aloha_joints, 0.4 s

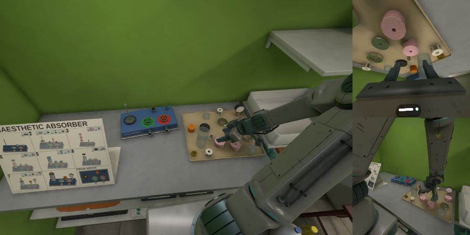R joints 73 35 40 129 32 23 -116, 439 -153 84, 38 40 -83, -73 69 0, 61. Torso joints 592. Base. Camera 2 137 723, 67 -10 -73, -15 -99 0
[1.278, 0.605, 0.693, 2.259, 0.563, 0.406, -2.024, 0.56, 0.592, 0.000, 0.000, 0.000]

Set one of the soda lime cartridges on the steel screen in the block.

[1.282, 0.685, 0.685, 2.255, 0.547, 0.353, -2.064, 0.56, 0.592, 0.000, 0.000, 0.000]
